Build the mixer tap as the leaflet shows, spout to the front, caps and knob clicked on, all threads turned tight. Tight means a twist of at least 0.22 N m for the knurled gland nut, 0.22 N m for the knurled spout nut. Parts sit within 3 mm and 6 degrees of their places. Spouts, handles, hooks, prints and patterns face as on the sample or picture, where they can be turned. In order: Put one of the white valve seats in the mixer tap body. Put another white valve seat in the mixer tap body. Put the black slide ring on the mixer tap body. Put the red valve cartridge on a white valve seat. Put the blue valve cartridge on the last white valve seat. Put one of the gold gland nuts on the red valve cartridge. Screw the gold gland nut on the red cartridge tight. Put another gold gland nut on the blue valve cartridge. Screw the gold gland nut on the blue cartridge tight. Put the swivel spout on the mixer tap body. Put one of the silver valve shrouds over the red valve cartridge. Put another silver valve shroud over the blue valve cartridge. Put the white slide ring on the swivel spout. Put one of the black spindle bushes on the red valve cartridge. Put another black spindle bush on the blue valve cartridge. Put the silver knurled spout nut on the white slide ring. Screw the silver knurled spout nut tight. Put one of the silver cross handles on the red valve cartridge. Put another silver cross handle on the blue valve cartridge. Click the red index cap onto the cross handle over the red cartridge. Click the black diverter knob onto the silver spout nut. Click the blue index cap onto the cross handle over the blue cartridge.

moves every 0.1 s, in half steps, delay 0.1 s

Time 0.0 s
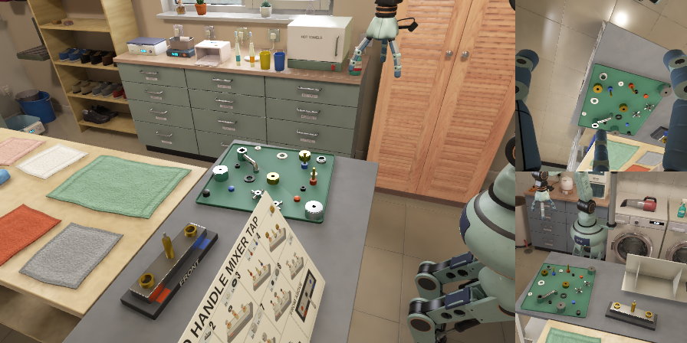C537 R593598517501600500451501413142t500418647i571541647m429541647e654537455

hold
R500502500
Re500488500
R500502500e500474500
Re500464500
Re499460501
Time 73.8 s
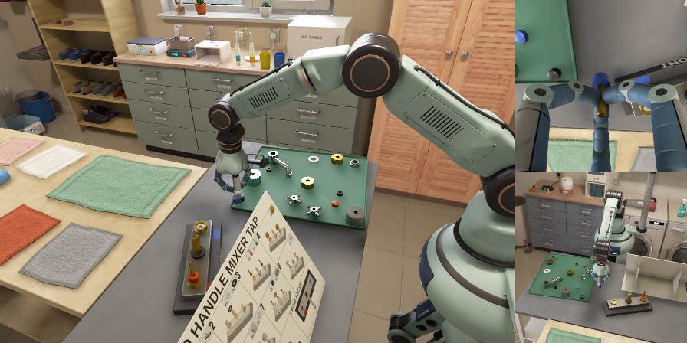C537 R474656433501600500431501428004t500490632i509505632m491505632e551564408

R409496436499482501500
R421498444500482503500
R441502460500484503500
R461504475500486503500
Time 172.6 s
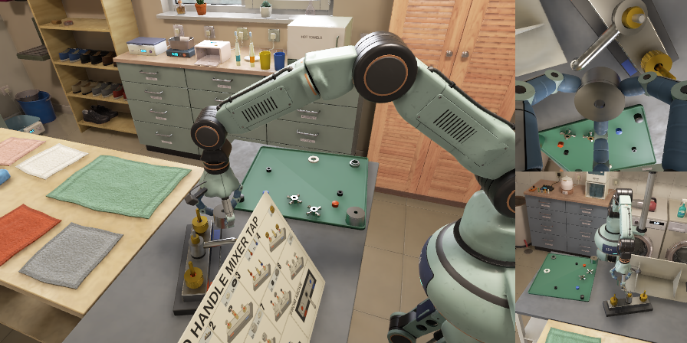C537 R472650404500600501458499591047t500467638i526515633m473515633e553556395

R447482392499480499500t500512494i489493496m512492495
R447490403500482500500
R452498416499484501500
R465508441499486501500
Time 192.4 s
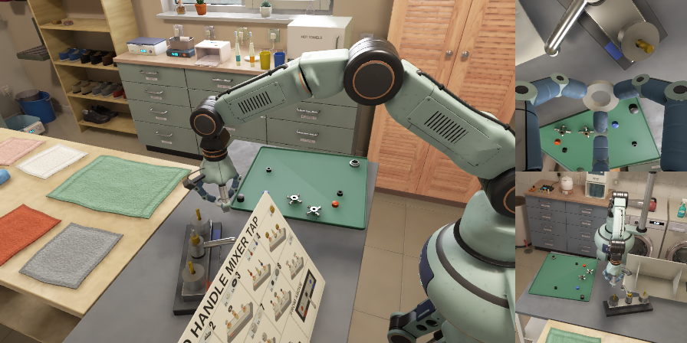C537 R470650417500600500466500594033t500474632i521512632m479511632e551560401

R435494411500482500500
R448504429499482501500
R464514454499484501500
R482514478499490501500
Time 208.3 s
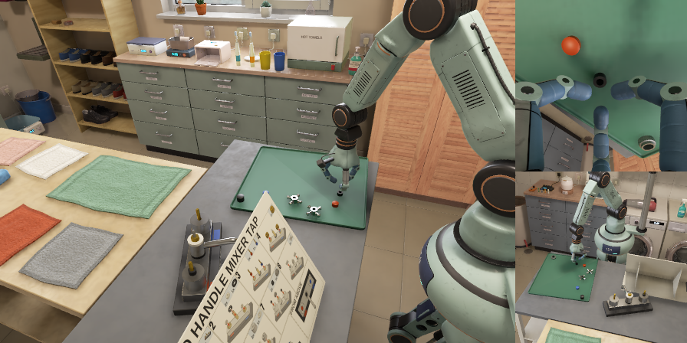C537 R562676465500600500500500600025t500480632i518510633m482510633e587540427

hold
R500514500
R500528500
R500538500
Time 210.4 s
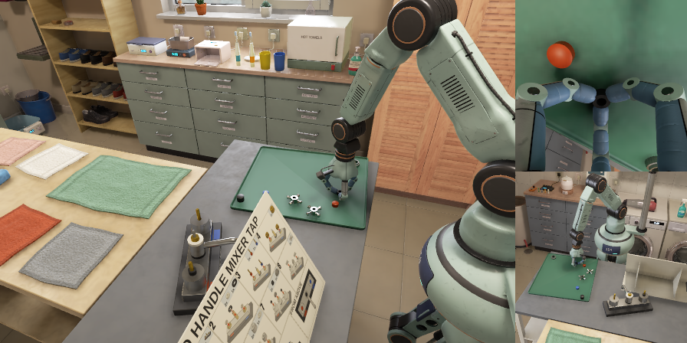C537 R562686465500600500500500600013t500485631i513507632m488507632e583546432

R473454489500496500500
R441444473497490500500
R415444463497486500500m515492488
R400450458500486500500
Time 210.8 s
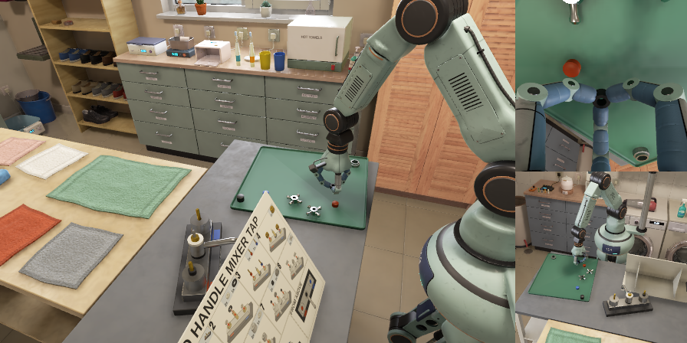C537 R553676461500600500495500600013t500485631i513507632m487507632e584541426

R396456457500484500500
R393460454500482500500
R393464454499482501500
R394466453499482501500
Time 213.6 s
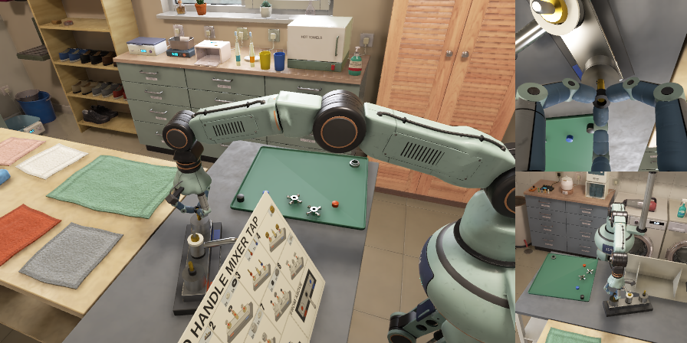C537 R454659420499600501439498579013t500485631i513507632m488507632e539585402

R499538501
R500526503
R501514501
hold
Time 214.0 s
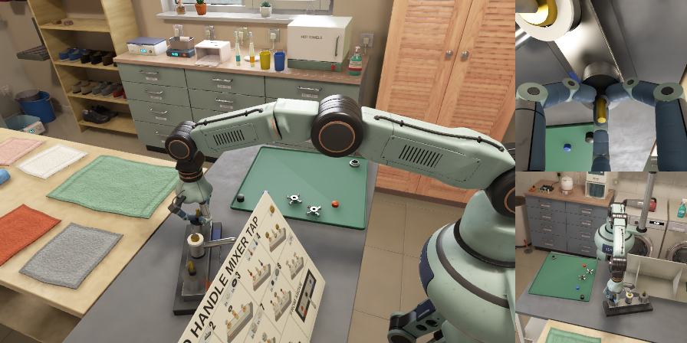C537 R454666420499600501438499579013t500485631i513507632m488507632e538588402

hold
Rt500505497i492495495m508496495
Rt500501500i499500500m501500500
Rt500498500i502501500m498501500
Rt500496500i504502500m496502500
Rt500488501i509506500m490506500
Rt500484501i513508500m486508500
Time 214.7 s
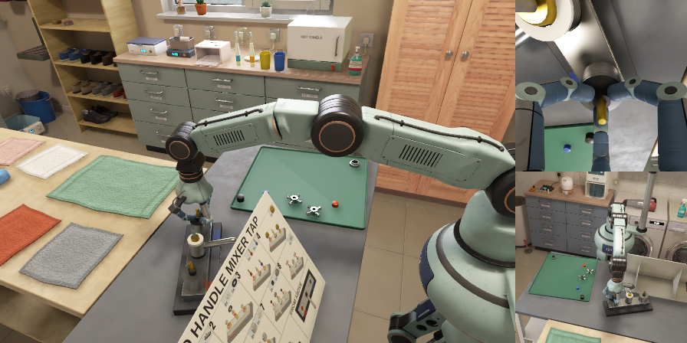C537 R454666420499600501438499579018t500482631i516508632m486508631e538588402

Rt500484501i513509500m485509500
Rt500488501i510507500m489507500
Rt500493502i501501500m497502500
Rt500506500i490494497m510494497
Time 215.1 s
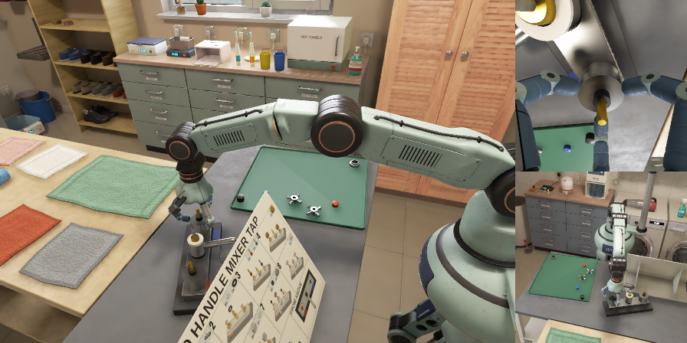C537 R454666420499600501438499579054t500464633i529517632m470517632e538588402

R500486500t500514497i482489493m518489493
R500464500t500504500i499499500m502499500
R503446503t500505498i496498499m504498499
R509438511500498500500t500497501i508505504m492505504
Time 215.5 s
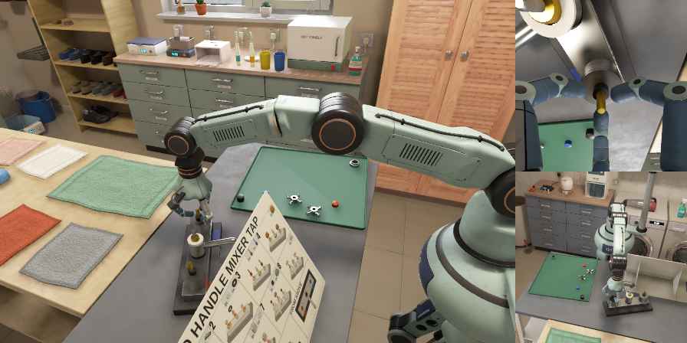C537 R454659421499600501438499579034t500473632i520511630m480512629e539585402

R528448531500494500500t500498501i505503503m495503503
R555468558500492500500
R579484577500490500500
R589496586500486500500
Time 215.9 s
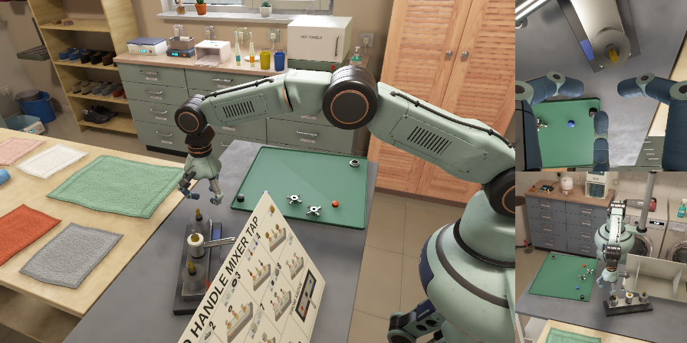C537 R465651432499600501434498575042t500471633i525514633m475514632e547569407

R593504587501486499500
R595508583500486497500
R596510582500484497500
R599514582500482500500
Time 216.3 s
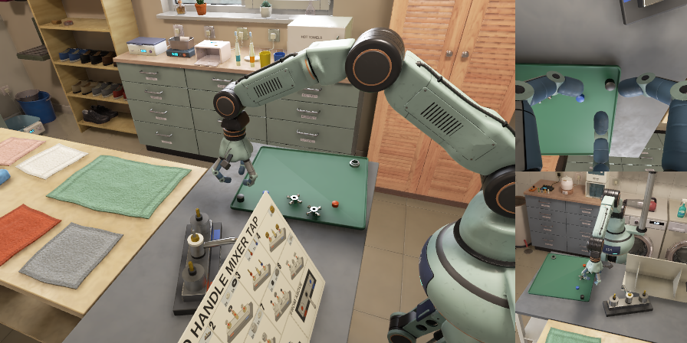C537 R487653450499600501425499567042t500470633i525514633m475514632e559556415

R599516579500482500500
R600516577501484499500
R604516576501482499500
R603518571501482499500
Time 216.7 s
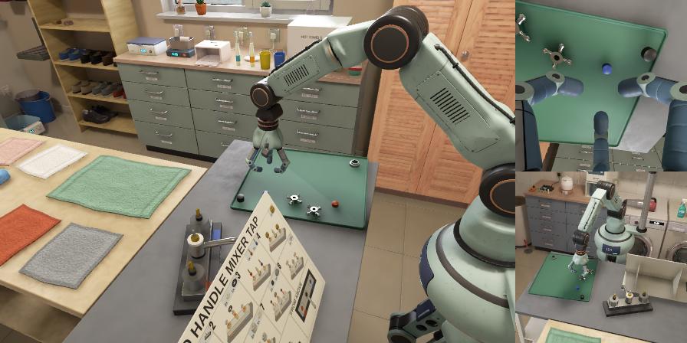C537 R509657467498600500417498556042t500470633i525514633m475515632e570549423

R604520570501482499500
R605520568500482497500
R608522566500482497500
R608524563501482499500
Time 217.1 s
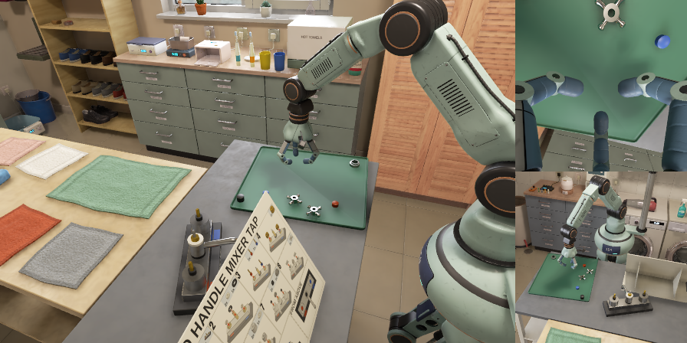C537 R533661482499600500410499543042t500470633i525514633m475515632e579547430

R612524561501482499500
R612524558501482499500
R613524557501484499500
R615526555501484499500
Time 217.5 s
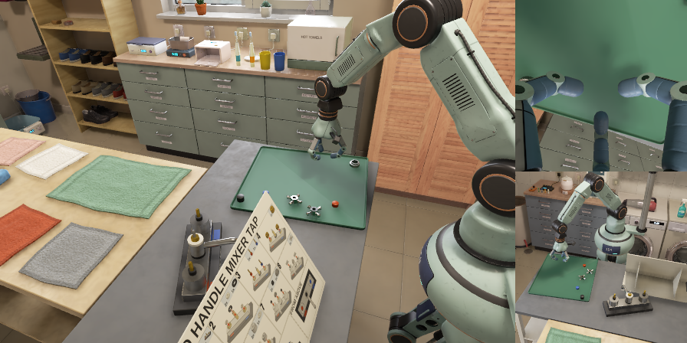C537 R558667494499600500405499531042t500470633i525514633m475515632e589546438

R609528550501484499500
R598528543501486499500
R582526534500488497500
R558522523500488497500
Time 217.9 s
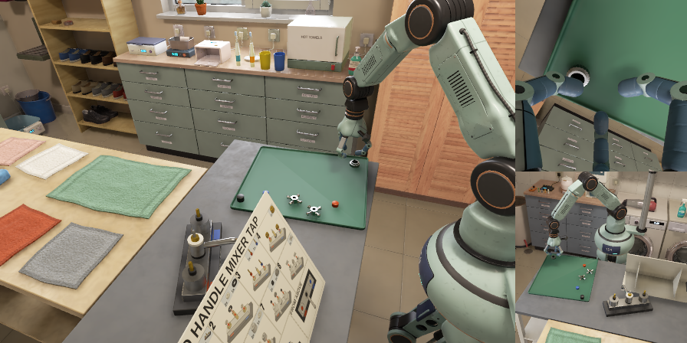C537 R578672503499600500402499522042t500470633i525514633m475515632e596548444

R532516513501492499500
hold
hold
R500500500
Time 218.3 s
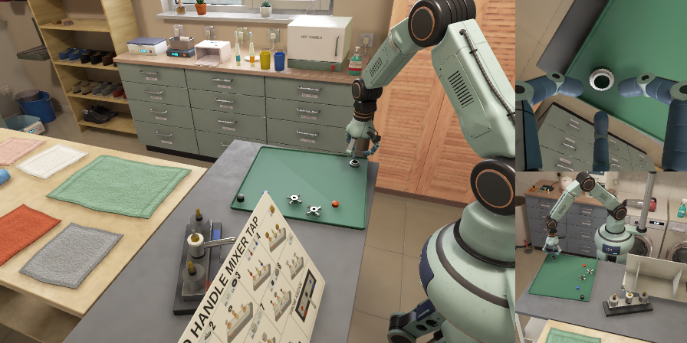C537 R584675505500600500401500517042t500470633i525514633m475515632e600550448

hold
R500508500
R499520499
R497534500
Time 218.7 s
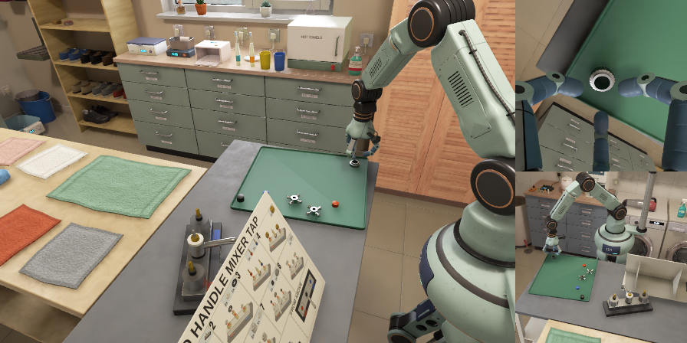C537 R584677505500600500401500517042t500470633i525514633m475515632e599551449

R497542500
R500540500
R500528500
R500514500
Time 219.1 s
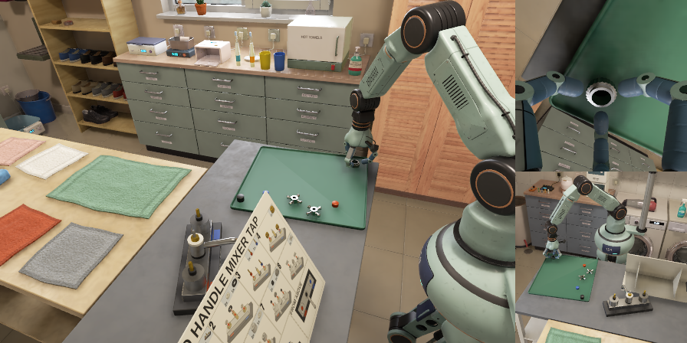C537 R584685505500600500401500517042t500470633i525514633m475515632e598555452

R500506500
hold
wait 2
Rt500507500i496497500m504498500
hold
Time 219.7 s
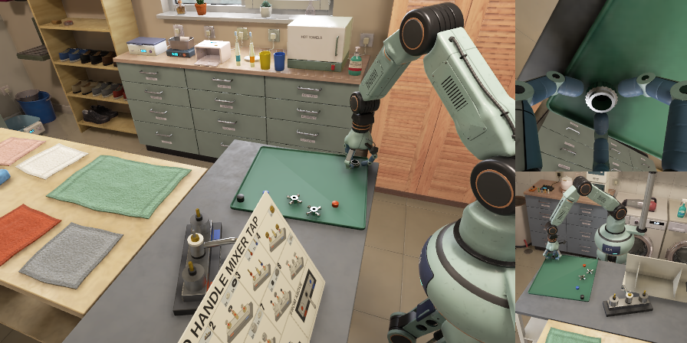C537 R584686505500600500401500517042t500470633i525514633m475515632e598556453

Ri496498500m504498500
Rt500503500i495498500m504498500
Rt500498500i495498500m504498500
Rt500500498i496498498m503498498
Rt500506495i490494493m510494493
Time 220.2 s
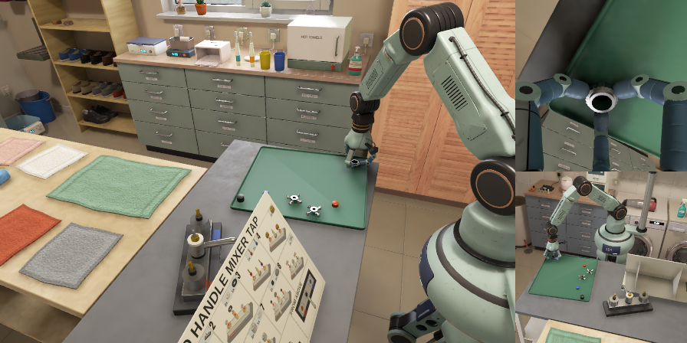C537 R584685505500600500401500517032t500476633i520511633m479512633e598556453

Rt500512493i484491488m516491489
R496490496500498500500i483491488m517491489
R487474491500494500500t500511494
R466464472500484500500
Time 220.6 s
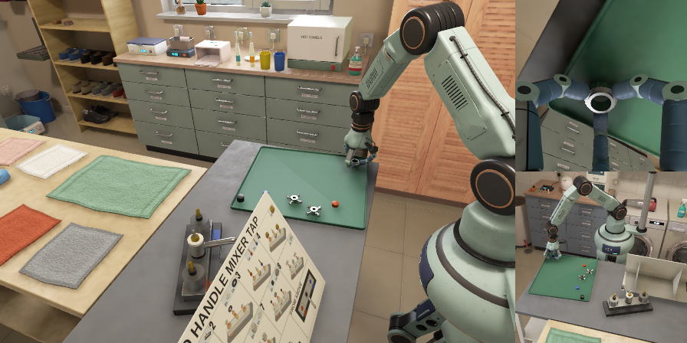C537 R582683505500600500401500515029t500477632i520510632m480511631e597554451

R439460448500468500500i483492488m516492490
R419458432500458500500
R408460422500452500500
R408464420499448499500
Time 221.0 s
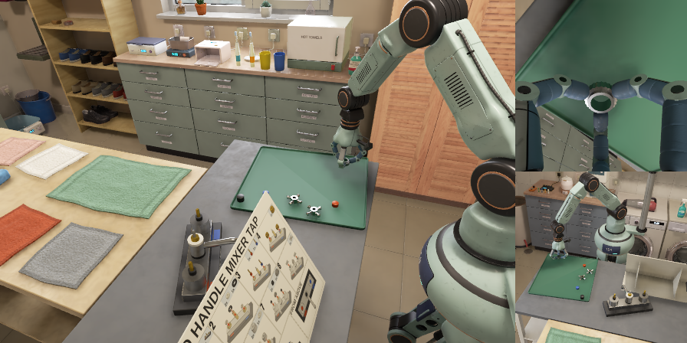C537 R569675493500600501400500490029t500477632i520510632m480511631e593548443

R408466420497444500500
R405468420499440501500
R405468420499438501500
R405468420499436501500
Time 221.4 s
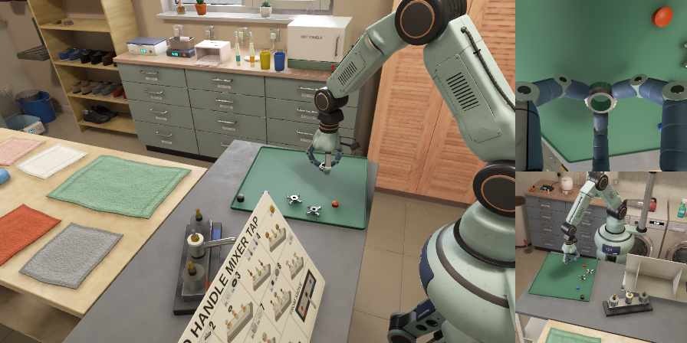C537 R545667473500600500417500444029t500477632i520510632m480511631e583542427

R404470418499434501500
R405472420500434500500
R408472420500432500500
R407472418499430501500
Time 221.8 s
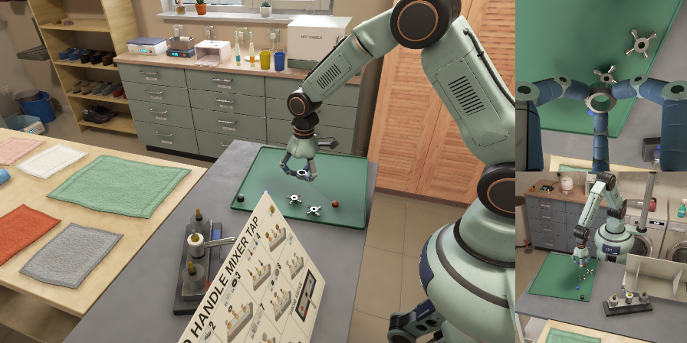C537 R524660456501600501456501410029t500477632i520510632m480511631e577541417

R405474420499430501500
R405474420499430501500
R405476420499432501500
R405476420499432501500
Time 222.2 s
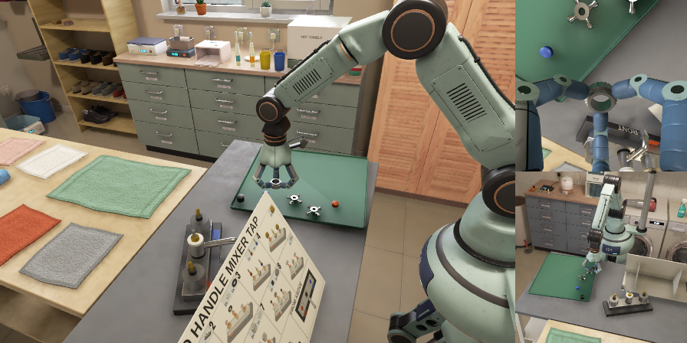C537 R503655438500600500508500400029t500477632i520510632m480511631e569544409

R407478418499434501500
R407478418499436501500
R405480417499436501500
R404484418499438501500
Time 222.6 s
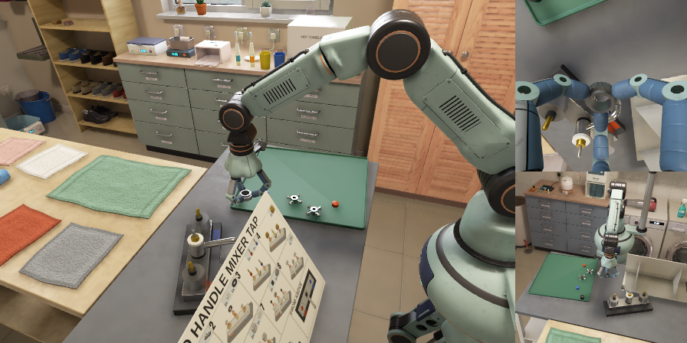C537 R482650420500600500555500417029t500477632i520510632m480511631e558551401

R404486418499440501500
R407490421499444501500
R416496426499450501500
R433504442500454503500
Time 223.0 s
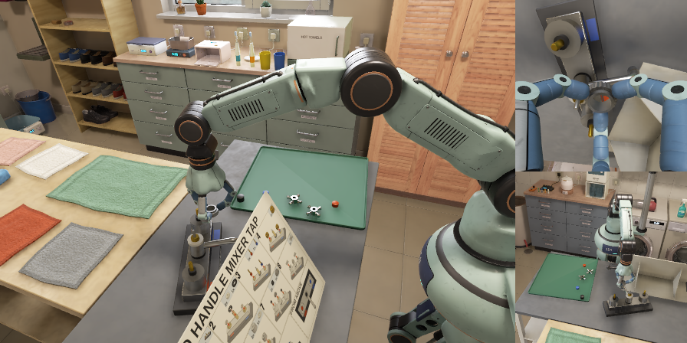C537 R462647403501600500585499447029t500477632i520510632m480511631e545567394

R454512461500456503500i482493488
R475512480499468501500
R490506493
hold
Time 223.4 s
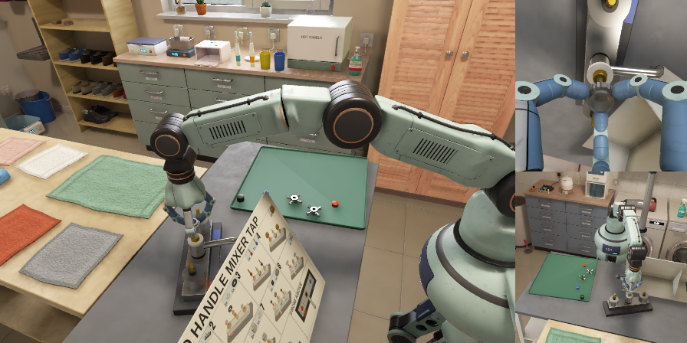C537 R455649398501600500595499468029t500477631i520510632m480511631e540577391

hold
hold
R501508501502500504500
R501518501
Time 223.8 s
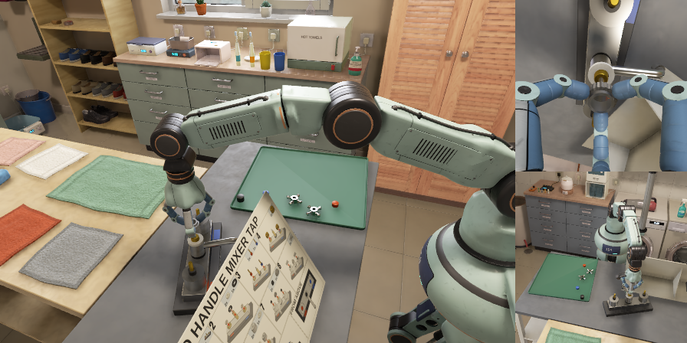C537 R455650398499600500595501468029t500477631i520511632m480511631e541575391

R501522501501500501500
R500528500
R499530499
R500530500
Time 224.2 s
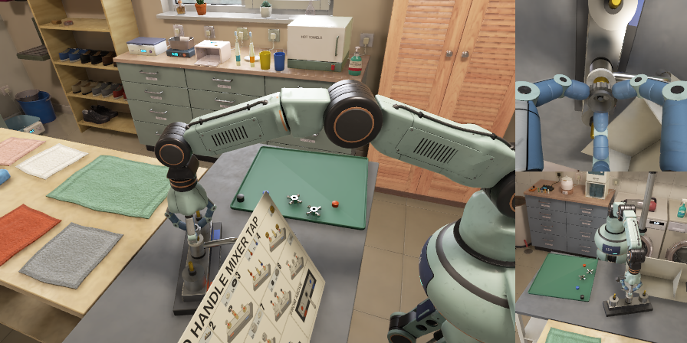C537 R455656398499600501595501468029t500477631i520511632m480511631e541576391

R500524500
R500516500
hold
hold
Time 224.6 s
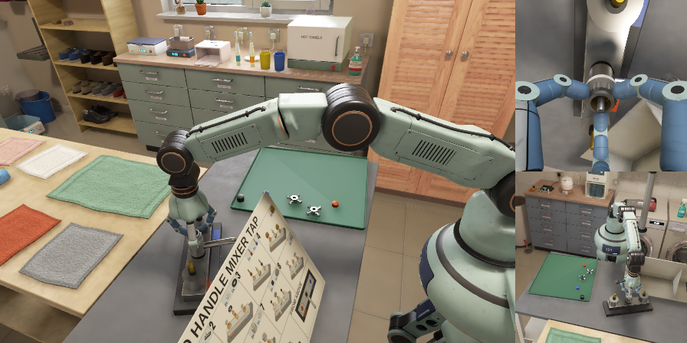C537 R455659398498600501595502468029t500477632i519510632m480511631e540577391

R500506500500546500500
R501506501500592500500
R501506501499610499500
R500506500499610499500
